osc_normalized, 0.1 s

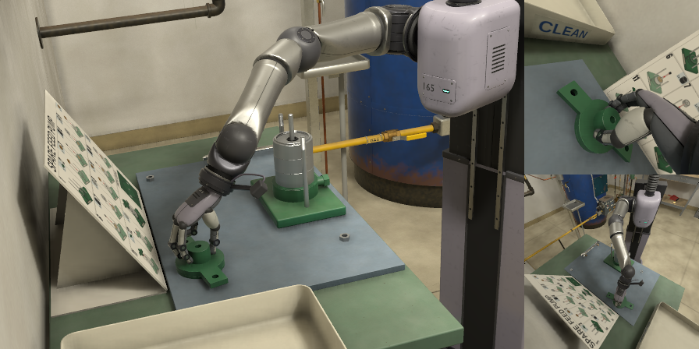R 700 -46 40, 0 0 -100, 98 -20 0, 32, tips 13 16 104, 20 60 106, 5 61 105, -8 34 54. Base. Camera 1228 890 658, -53 -74 -41, -79 61 -8

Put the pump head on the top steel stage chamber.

[-0.001, 0.001, 0.005, 0.000, 0.000, 0.000, 0.59, 0.001, 0.013, -0.004, 0.000, -0.011, -0.002, -0.003, -0.009, 0.001, 0.000, 0.000, 0.000, 0.000, 0.000, 0.000]
